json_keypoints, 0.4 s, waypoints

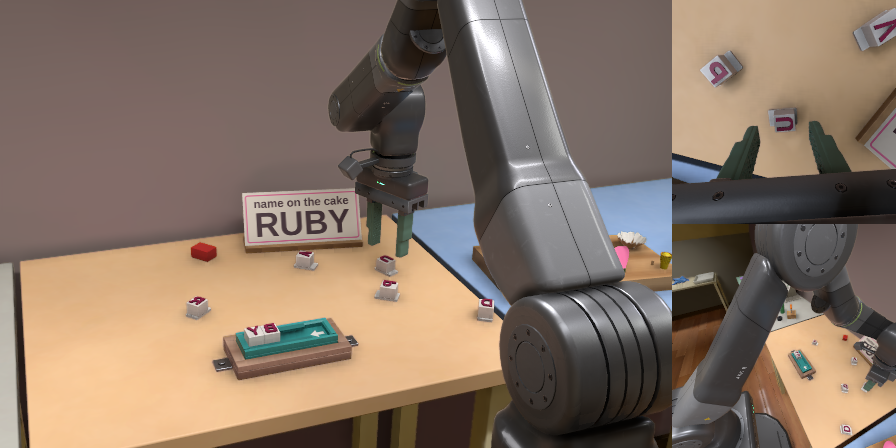R 639 -41 51, 0 0 -100, 89 46 0, 49. Base. Camera -435 397 587, 87 -28 -40, -30 -95 3
{"arm": {"points": [638.9, -41.4, 170.8, 608.0, -57.0, 50.9, 669.2, -25.7, 50.7]}, "base": [0.0, 0.0, 0.000]}

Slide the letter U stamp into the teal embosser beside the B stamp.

{"arm": {"points": [638.9, -39.7, 143.8, 607.9, -55.4, 23.9, 669.1, -24.0, 23.7]}, "base": [-0.1, 0.0, 0.000]}
